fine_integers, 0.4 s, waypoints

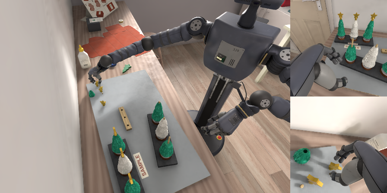R 574 -629 53, 0 0 -100, 35 -94 0, 29, tips 15 23 124, 24 68 125, 6 68 125, -10 40 66, -22 39 59. L 503 123 239, 7 -53 -85, -100 -8 -3, 43, tips 15 -18 124, 24 -75 125, 6 -76 125, -9 -40 66, -22 -39 59. Base. Camera 986 184 883, -49 -43 -75, -67 74 1
57355,-62855,5334,-30888,-5589,49,2946,1531,2341,12416,2402,6755,12526,648,6818,12526,-958,4039,6570,-2170,3942,5903,50289,12308,23946,19906,-18480,6016,4299,1493,-1777,12421,2353,-7545,12547,601,-7609,12521,-945,-4016,6551,-2160,-3905,5906,0,0,0

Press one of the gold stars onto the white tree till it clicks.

57272,-62853,5014,-30895,-5591,22,1680,1538,2956,12427,2404,5937,12538,647,6019,12527,-958,4040,6579,-2142,3944,5841,50245,12306,23983,19906,-18484,6024,4324,1495,-1771,12422,2350,-7551,12545,597,-7637,12518,-946,-4019,6566,-2125,-3903,5846,-5,-2,-1
